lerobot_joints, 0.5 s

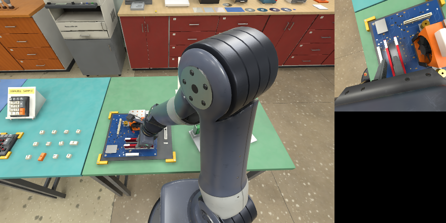R joints -34 27 116 50 30 -100, 320 280 74, -1 46 -89, 100 3 1, 21. Torso joints 510. Base. Head 0 52. Camera 16 154 688, 62 0 -79, 0 -100 0
{"j1.pos": -34.2, "j2.pos": 27.3, "j3.pos": 116.4, "j4.pos": 49.6, "j5.pos": 29.9, "j6.pos": -99.9, "grip.pos": 19, "t1.pos": 509.8, "forward.pos": 0.0, "left.pos": 0.0, "turn_left.pos": 0.0, "pan.pos": -0.1, "tilt.pos": 52.0}

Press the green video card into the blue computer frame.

{"j1.pos": -27.1, "j2.pos": 17.4, "j3.pos": 119.0, "j4.pos": 23.1, "j5.pos": 26.3, "j6.pos": -88.8, "grip.pos": 32, "t1.pos": 509.8, "forward.pos": -0.2, "left.pos": -0.1, "turn_left.pos": 0.0, "pan.pos": -0.1, "tilt.pos": 52.0}
